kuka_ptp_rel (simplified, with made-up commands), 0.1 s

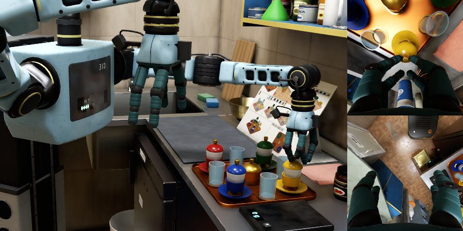R joints 149 52 -123 99 125 -102 -50, 423 -267 334, 0 0 -100, 0 100 0, 112, tips 19 -66 131, 19 66 131, -19 66 131, -19 -66 131. L joints 85 23 -76 47 -102 92 92, 640 218 114, 7 -2 -100, 37 93 0, 16, tips 19 17 131, 19 -15 131, -19 -9 131, -19 11 131. Torso joints 735. Base. Camera 709 -939 526, -35 90 -27, 93 37 3

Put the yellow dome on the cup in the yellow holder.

L: GRIP(26.9)
L: SET_thumb({thumb_x 0.0, thumb_y -1.8, thumb_z 0.1})
L: SET_index({index_x 0.0, index_y 0.9, index_z 0.0})
